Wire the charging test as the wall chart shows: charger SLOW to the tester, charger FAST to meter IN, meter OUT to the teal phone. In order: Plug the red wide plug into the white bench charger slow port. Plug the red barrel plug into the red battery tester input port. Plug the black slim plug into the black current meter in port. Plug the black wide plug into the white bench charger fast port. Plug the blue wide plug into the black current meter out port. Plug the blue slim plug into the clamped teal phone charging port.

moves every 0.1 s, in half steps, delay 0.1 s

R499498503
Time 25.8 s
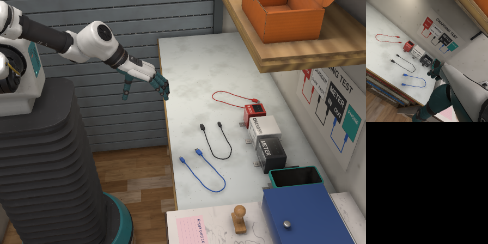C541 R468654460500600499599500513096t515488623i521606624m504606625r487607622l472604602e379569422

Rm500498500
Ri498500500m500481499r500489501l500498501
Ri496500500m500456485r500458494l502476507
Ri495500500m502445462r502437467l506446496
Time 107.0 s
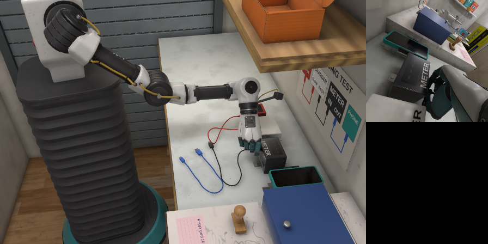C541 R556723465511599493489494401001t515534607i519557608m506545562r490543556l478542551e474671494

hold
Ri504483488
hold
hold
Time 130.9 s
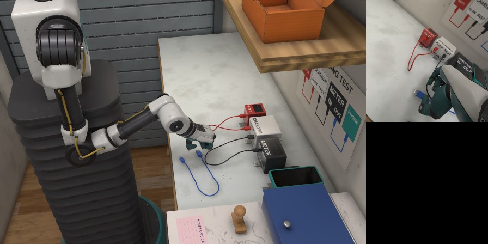C541 R509724475496599511594500534015t517526607i517568608m507543574r490540566l479540559e412697453

R496536512
R498532507
R501522502
R501514497
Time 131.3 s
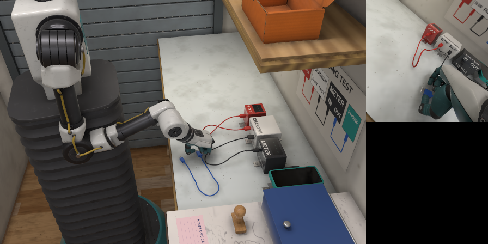C541 R508732477496599511594500534015t517526607i517568608m507543574r490540566l479540559e410697456

R504506492
R505502485
R505498483
R505500485
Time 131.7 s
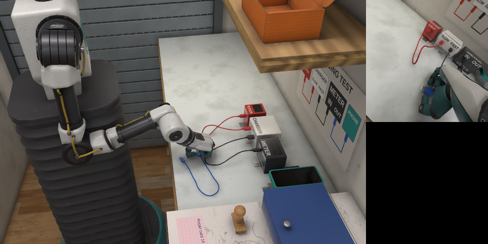C541 R508734475496599512594500533015t517526607i517568608m507543574r490540566l479540559e410697454

R504500492
R503502497
hold
hold
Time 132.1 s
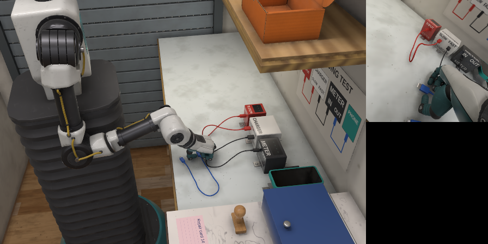C541 R509734473496599512594500533015t517526606i517568608m507543574r490540566l479540559e411697451

Rt500505500i501495500
hold
Ri500495500
Ri500495500
Rt500502500i500495500
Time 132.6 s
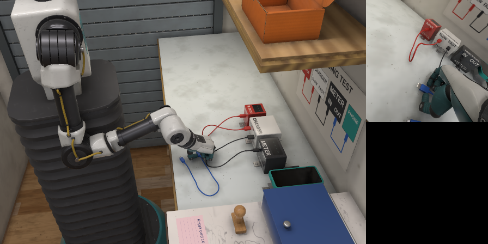C541 R509734473496599511594500533009t518529606i518563608m507543574r490540566l479540559e411697450

Rt500502500i501495500
Rt500503500i501495500
Rt500503499i500496499m500500499
R499502503t501511495i502490494m500500497r500500498l500500498
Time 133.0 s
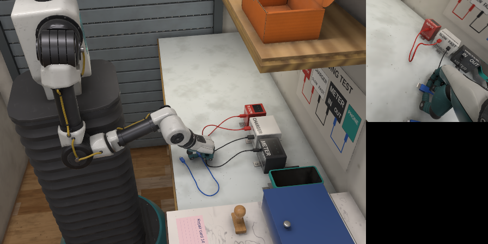C541 R509734473496599511594500533005t518531606i519559608m507543574r490540566l479540559e411697450

Rt502518491i503484490r500500497
Rt502519490i504482489m500500497l501500497
Rm500500497r500500497
Rm500500497r500500497l501500498
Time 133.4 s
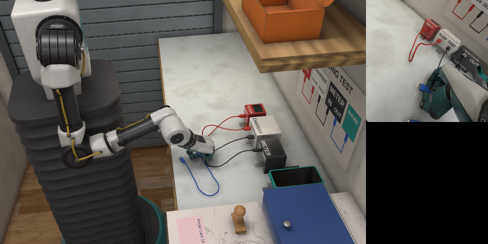C541 R509734473496599512594500533004t518532606i519559608m507543571r490540563l479540557e411697450

Ri504481488m500500497l500500498
Rt502519489m500500497r500500497l500500498
hold
Rm500500497r500501497l500501498
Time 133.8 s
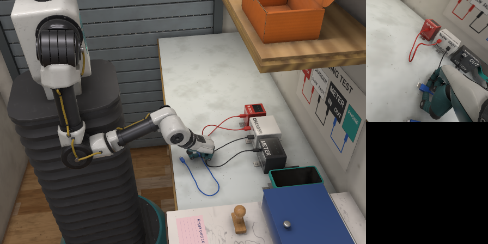C541 R509734473496599512594500533004t518532607i518559608m507543567r490540560l479540554e411697450

hold
R499502503
R499496503m500501498r499501498l500501499
R496488501
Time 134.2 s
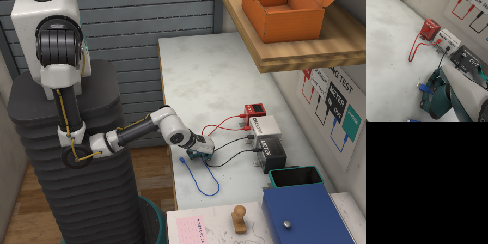C541 R509734473496599512594500533004t518533607i518559608m507544564r490541558l479541552e411697450

R493474498
R492464496m500501499r500502499l500501499
R497454497500502500500
R501450496498506501500
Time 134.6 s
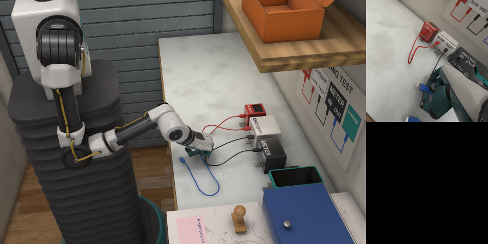C541 R508729472496599511594500533004t518533607i518559609m507545563r490543556l478542551e410696449

R510444486497518503500
R517444471496536506500
R528450452494560508500
R535460437493580509500
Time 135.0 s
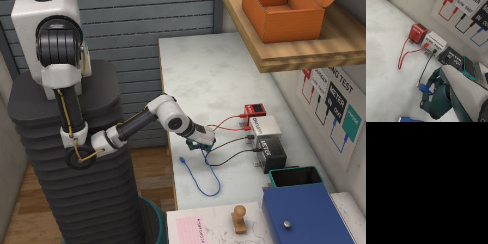C541 R510719468495599510598503518004t518533607i518559609m507545562r490543556l478542551e413697449

R543464430492592507500
R548468432493596505500
R556472442492598503500
R563480456494598500500
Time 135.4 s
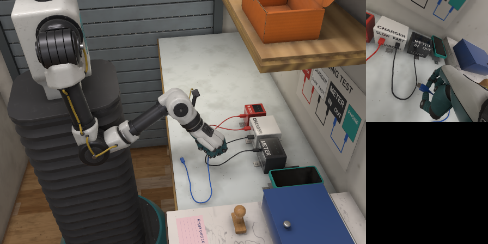C541 R518713454497600509591506459004t518533607i518559609m507545562r490543556l478542551e423697453

R577490477495598498500
R587502495496596495500
R593510512497588492500
R588518522497578491500
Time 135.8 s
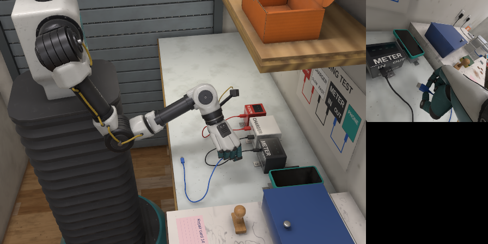C541 R534712450504600507547504412004t518533607i518559609m507545562r490543556l478542551e442693464

R574530523497560491500
R555540519495542493500
R536546511496524495500
R520544508499510496500
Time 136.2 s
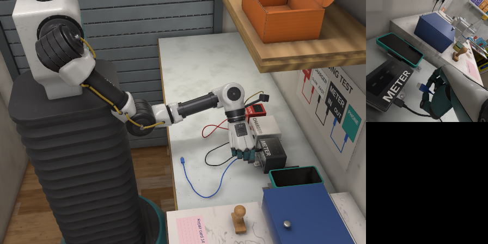C541 R548719453511599501512500401004t518533607i518559609m507545562r490543556l478542551e459684472

R508528504
hold
hold
hold
hold
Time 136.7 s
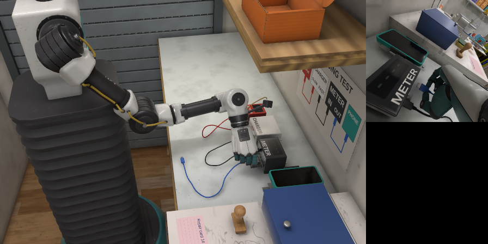C541 R550724453512599501510500400004t518533607i518559609m507545562r490543556l478542551e461682473

hold
R496496499
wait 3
R503494501498500501500
R507492502496498499500
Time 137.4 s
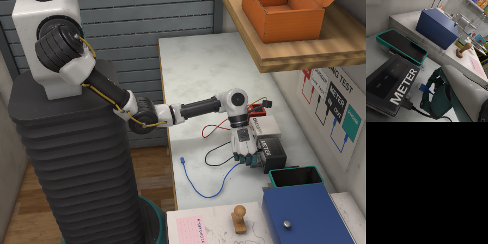C541 R549724453512599501510500400004t518533607i518559609m507545562r490543556l478542551e461682473

R511492502
R512496504
R511496502
R509496501
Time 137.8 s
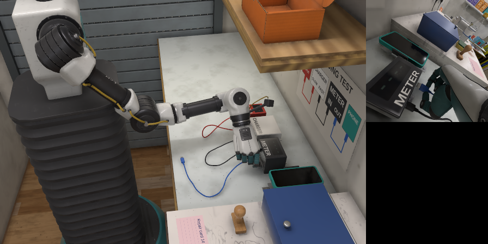C541 R552723453512599499511498401004t518533607i518559609m507545562r490543556l478542551e463681473

R507496502500504500500
R505496502500508500500
R508494504500512500500
R510494505500514500500
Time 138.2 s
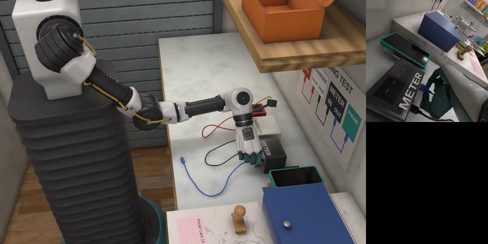C541 R553723453512599499508498400004t518533607i518559609m507545562r490543556l478542551e465679474

R514494504500514500500
R517494505499514498500
R517494505499510498500
R517492505499506498500
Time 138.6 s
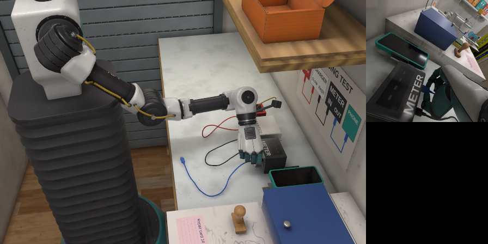C541 R555723453511599498499498400004t515533606i518559609m507545562r490543556l478542551e469675475

R518492504
R521492505
R523494505
R521494505
